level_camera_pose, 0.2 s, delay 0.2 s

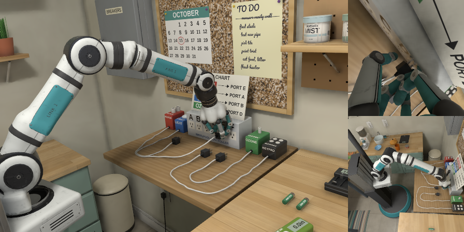R 137 456 1109, 25 93 28, 70 3 -72, 37, tips 0 -43 149, -20 7 93, 9 15 148, -11 14 148, 13 4 122. Camera 522, -3 32 95, 100 10 0
R534614527525593528570503428037t500500500i500500500m500500500r500500500l500500500

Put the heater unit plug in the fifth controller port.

R532611522535591520569489428035t500507499m502502500r500500499l501500499
